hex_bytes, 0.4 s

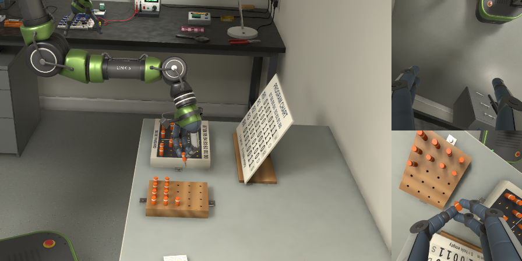R 12 783 1320, 0 100 -1, -59 1 81, 0, tips 0 -6 143, 12 13 147, -12 0 142. L -453 757 2269, 0 100 0, -91 0 -41, 126, tips 0 75 145, 12 -74 147, -12 -74 147. Base. Camera 895, 2 47 88, 100 -5 0

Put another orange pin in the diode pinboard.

507B1388D800800800FFF800800800800800800800800800800800800800800800000800800800800800800800800800800800800
